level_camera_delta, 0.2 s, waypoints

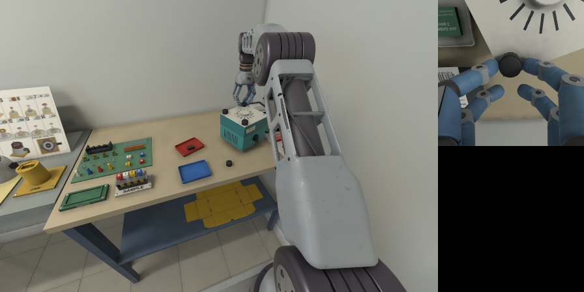R 121 334 781, 0 100 0, -95 0 -31, 26, tips 18 -21 147, 18 21 147, -18 16 146, -18 -17 146. Base. Head -19 39. Camera 503, 0 63 78, 100 0 0

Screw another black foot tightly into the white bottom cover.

R507500501500545500482t501513496i500483495m500488495r500512495
